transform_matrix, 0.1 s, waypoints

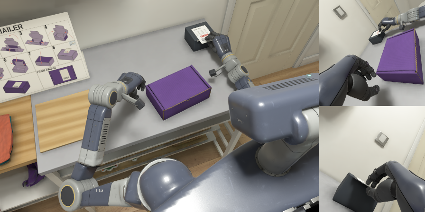R 731 -258 876, 88 4 -47, 47 2 88, 3, tips 15 39 124, 24 57 125, 6 57 125, -10 40 67, -21 39 60. L 507 158 941, 18 -19 -97, -68 69 -26, 20, tips 15 -29 125, 21 -64 125, 4 -65 125, -12 -65 122, -27 -67 109. Base. Camera -72 270 1715, 53 -17 -83, -34 -94 -2
right matrix: -0.043 0.469 0.882 0.731 0.999 0.019 0.039 -0.258 0.002 0.883 -0.469 0.876; gripper: 0.003; thumb: 0.015 0.039 0.124; index: 0.024 0.057 0.125; middle: 0.006 0.057 0.125; ring: -0.010 0.040 0.067; little: -0.021 0.039 0.060
left matrix: -0.715 -0.676 0.182 0.507 -0.700 0.690 -0.186 0.158 0.000 -0.260 -0.966 0.941; gripper: 0.020; thumb: 0.015 -0.029 0.125; index: 0.021 -0.064 0.125; middle: 0.004 -0.065 0.125; ring: -0.012 -0.065 0.122; little: -0.027 -0.067 0.109
base: 0.000 0.000 0.000

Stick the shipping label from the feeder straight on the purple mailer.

right matrix: -0.042 0.467 0.883 0.731 0.999 0.025 0.034 -0.258 -0.006 0.884 -0.467 0.876; gripper: 0.000; thumb: 0.015 0.043 0.124; index: 0.024 0.056 0.125; ring: -0.010 0.040 0.066
left matrix: -0.714 -0.677 0.175 0.508 -0.700 0.690 -0.186 0.158 0.005 -0.256 -0.967 0.942; thumb: 0.015 -0.030 0.125; index: 0.021 -0.065 0.126; middle: 0.004 -0.065 0.126; ring: -0.012 -0.066 0.122; little: -0.027 -0.066 0.109
base: -0.001 0.000 0.000
